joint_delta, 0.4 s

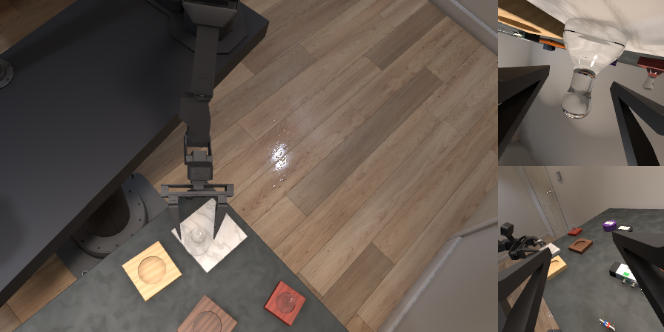R joints -28 -30 165 101 71 45, 312 -390 215, 75 65 -11, 66 -76 -1, 66. L joints 57 37 109 9 -41 -5, 403 -12 65, 61 -75 -25, 77 64 -1, 66. Camera 502 -202 889, -11 42 -90, 80 57 16

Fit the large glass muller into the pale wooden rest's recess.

L498507492493496503500
